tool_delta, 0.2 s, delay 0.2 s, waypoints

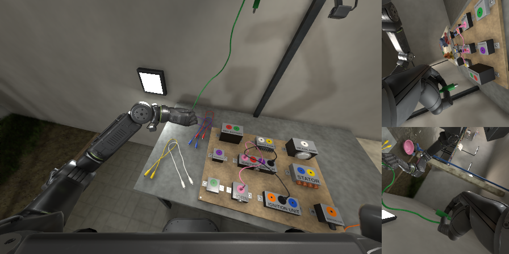R 144 30 406, -57 34 75, -80 -4 -60, 0, tips 15 30 90, 16 49 91, 5 37 53, -9 36 47, -18 35 43. L 10 377 372, 58 42 70, -79 6 61, 1, tips 14 -29 89, 16 -47 91, 5 -38 53, -8 -35 47, -18 -35 43. Base. Head 0 50. Camera 620, 0 77 64, 100 0 0

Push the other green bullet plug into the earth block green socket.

R579430503500500500501t502514493i503485490m500500500r500499501l501499501 L513482490487493490499t502485492i503514491m500500500r500500500l501501501 B500500500 E499500
